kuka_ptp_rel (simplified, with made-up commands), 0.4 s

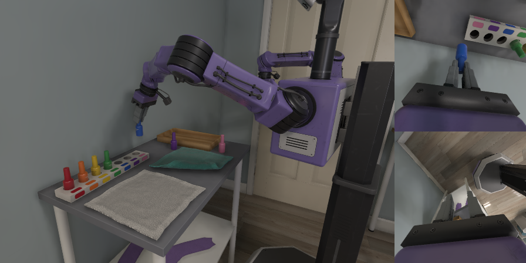R joints 170 62 30 128 -25 -104 0, 371 -270 193, 1 0 -100, -98 18 -1, 34. L joints 135 49 43 92 -61 -74 70, 620 338 163, 41 11 -91, -25 97 0, 14. Torso joints 629. Base. Camera -145 863 390, 62 -73 -29, -76 -65 2

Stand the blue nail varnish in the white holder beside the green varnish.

R: PTP_REL {A1 -0.11, A2 0.01, A3 -0.01, A4 -0.01, A5 -0.12, A6 0.09, A7 -0.05}
L: PTP_REL {A1 4.32, A2 12.78, A3 -2.42, A4 0.91, A5 -2.64, A6 -3.33, A7 -8.77}
L: GRIP(0.4)
